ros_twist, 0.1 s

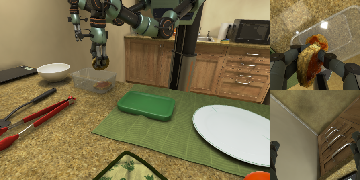R 657 -237 160, 0 0 -100, 0 100 0, 126, tips 0 -75 146, 12 74 147, -12 74 147. L 652 322 127, 7 -9 -99, 18 -98 10, 8, tips 0 12 144, 12 -13 145, -12 -14 146. Camera 789 971 320, -39 -81 -44, -90 43 2

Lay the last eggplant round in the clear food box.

right_twist: {linear: {x: 0.000, y: 0.000, z: 0.000}, angular: {x: 0.00, y: 0.00, z: 0.00}}
right_gripper: {position: 0.126}
right_thumb: {thumb_x: 0.000, thumb_y: 0.000, thumb_z: 0.000}
right_index: {index_x: 0.000, index_y: 0.000, index_z: 0.000}
right_middle: {middle_x: 0.000, middle_y: 0.000, middle_z: 0.000}
left_twist: {linear: {x: 0.071, y: -0.140, z: -0.009}, angular: {x: -0.19, y: -0.02, z: 0.99}}
left_gripper: {position: 0.000}
left_thumb: {thumb_x: 0.000, thumb_y: 0.000, thumb_z: 0.000}
left_index: {index_x: 0.000, index_y: 0.000, index_z: 0.000}
left_middle: {middle_x: 0.000, middle_y: 0.000, middle_z: 0.000}
